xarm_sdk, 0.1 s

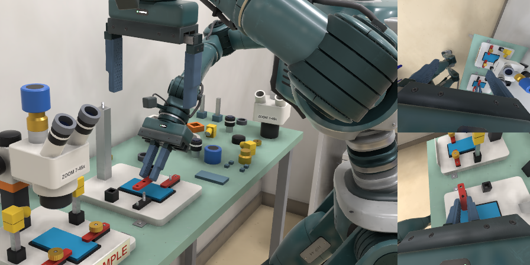R 410 30 64, 23 62 -75, 93 -36 -1, 16. L 329 366 351, 1 0 -100, 94 -35 1, 110. Base. Camera 175 1018 541, 12 -93 -35, -99 -15 4
right.set_servo_cartesian([410.2, 30.3, 64.3, -179.2, -41.8, 68.4])
right.set_gripper_position(120)
left.set_servo_cartesian([329.0, 366.1, 351.1, 179.6, 0.1, 69.5])
left.set_gripper_position(850)
base.move(0.0, 0.0, 0.0)

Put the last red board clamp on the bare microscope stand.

right.set_servo_cartesian([410.2, 30.3, 60.7, -179.2, -41.8, 68.3])
right.set_gripper_position(0)
left.set_servo_cartesian([329.0, 366.1, 351.2, 179.5, 0.1, 69.5])
